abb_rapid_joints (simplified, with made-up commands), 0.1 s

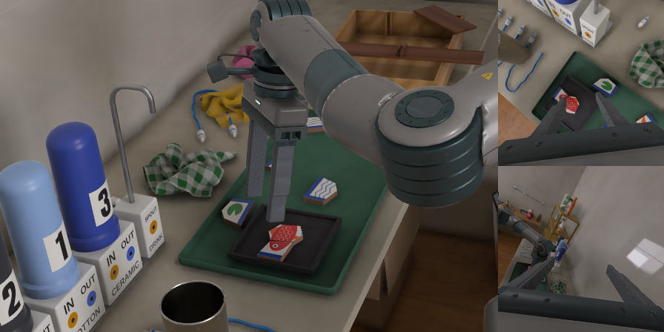R joints 63 31 -13 140 -113 87 7, 544 -102 485, 67 72 -21, 73 -56 40, 128. L joints 74 40 -77 103 -114 99 90, 636 257 64, 14 17 -97, 52 -85 -8, 73. Torso joints 559. Base. Camera 430 1235 739, 19 -83 -52, -98 -17 -9
T_ROB_R: MoveAbsJ [63.0,31.1,-12.8,139.6,-113.3,87.2,6.9], v10, fine, tool0;
T_ROB_R: g_MoveTo 128.0;
T_ROB_L: MoveAbsJ [73.6,40.2,-77.5,103.3,-114.1,99.2,90.5], v10, fine, tool0;
T_ROB_L: g_MoveTo 73.3;
Set_torso [559.0];
Set_base [0.0,0.0,0.0];

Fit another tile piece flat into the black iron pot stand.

T_ROB_R: MoveAbsJ [63.0,31.1,-12.8,139.6,-113.2,87.2,6.9], v10, fine, tool0;
T_ROB_L: MoveAbsJ [75.6,36.1,-77.7,92.7,-107.7,95.7,64.4], v500, fine, tool0;
